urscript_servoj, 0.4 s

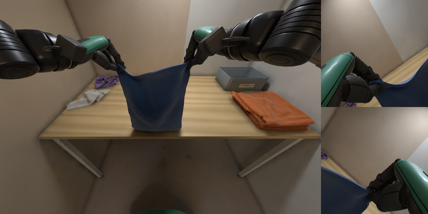R joints 91 60 -57 136 48 -69 58, 484 -90 390, 54 20 -82, 77 28 58, 0, tips 16 43 123, 23 52 126, 5 47 125, -13 47 122, -28 49 109. L joints 88 74 -58 137 53 -54 61, 486 134 373, 51 -30 -81, -79 20 -58, 0, tips 17 -42 125, 23 -53 127, 6 -50 126, -13 -47 122, -28 -49 110. Torso joints 248. Base. Head 0 34. Camera 141 0 508, 75 0 -66, 0 -100 0
servoj([1.5840, 1.0497, -1.0033, 2.3672, 0.8370, -1.2000, 1.0172]) # right
rq_move(255) # right
set_thumb([0.016, 0.043, 0.123]) # right
set_index([0.023, 0.052, 0.126]) # right
set_middle([0.005, 0.047, 0.125]) # right
set_ring([-0.013, 0.047, 0.122]) # right
set_little([-0.028, 0.049, 0.109]) # right
servoj([1.5282, 1.2975, -1.0198, 2.3953, 0.9168, -0.9414, 1.0602]) # left
rq_move(255) # left
set_thumb([0.017, -0.042, 0.125]) # left
set_index([0.023, -0.053, 0.127]) # left
set_middle([0.006, -0.050, 0.126]) # left
set_ring([-0.013, -0.047, 0.122]) # left
set_little([-0.028, -0.049, 0.110]) # left
set_torso([0.248])
set_base([0.000, 0.000, 0.0000])
set_head([0.0011, 0.6016])

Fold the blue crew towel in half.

servoj([1.5571, 1.0519, -1.0176, 2.3665, 0.8003, -1.1808, 1.0247]) # right
set_thumb([0.022, 0.081, 0.099]) # right
set_index([0.018, 0.024, 0.112]) # right
set_middle([0.005, 0.036, 0.118]) # right
set_little([-0.028, 0.050, 0.109]) # right
servoj([1.5009, 1.2947, -1.0342, 2.3890, 0.8767, -0.9198, 1.0696]) # left
set_thumb([0.022, -0.085, 0.098]) # left
set_index([0.018, -0.024, 0.112]) # left
set_middle([0.006, -0.037, 0.118]) # left
set_little([-0.028, -0.050, 0.110]) # left
set_base([0.000, 0.000, 0.0001])
set_head([0.0011, 0.6001])
